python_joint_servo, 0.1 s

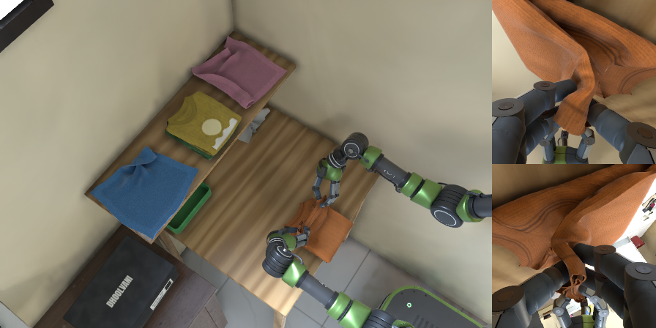R joints 2 25 72 -145 73 18, 626 -82 879, -27 69 -67, -93 -1 36, 0, tips 0 -5 146, 12 7 147, -12 7 147. L joints -1 24 72 -142 69 22, 625 45 878, -24 -76 -61, 93 0 -37, 0, tips 0 6 146, 12 -6 147, -12 -6 147. Torso joints 633. Base. Camera 413 552 2493, 29 -34 -90, -81 -58 -4
right.servo_j([0.031, 0.437, 1.255, -2.531, 1.280, 0.319])
right.gripper.move(0.000)
right.move_thumb(0.000, -0.005, 0.146)
right.move_index(0.012, 0.007, 0.147)
right.move_middle(-0.012, 0.007, 0.147)
left.servo_j([-0.014, 0.413, 1.252, -2.483, 1.206, 0.386])
left.gripper.move(0.000)
left.move_thumb(0.000, 0.006, 0.146)
left.move_index(0.012, -0.006, 0.147)
left.move_middle(-0.012, -0.006, 0.147)
torso.move(0.633)
base.move(0.000, 0.000, 0.000)

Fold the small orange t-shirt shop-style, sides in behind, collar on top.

right.servo_j([0.030, 0.498, 1.099, -2.523, 1.233, 0.284])
right.move_thumb(0.000, 0.028, 0.124)
right.move_index(0.012, -0.019, 0.133)
right.move_middle(-0.012, -0.019, 0.132)
left.servo_j([-0.013, 0.475, 1.097, -2.466, 1.162, 0.347])
left.move_thumb(0.000, -0.026, 0.124)
left.move_index(0.012, 0.021, 0.132)
left.move_middle(-0.012, 0.020, 0.132)
